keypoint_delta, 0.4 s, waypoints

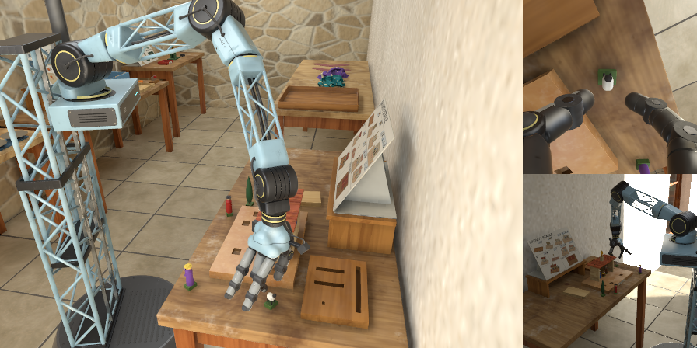R 14 697 784, -4 100 -5, -66 -6 -75, 34, tips 0 -30 175, 30 124 157, 0 28 178, -30 122 160. Camera 789, -1 45 90, 100 2 0

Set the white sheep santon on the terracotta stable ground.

R501550500497500497504500503t500500500i500500500m500499500r500504496
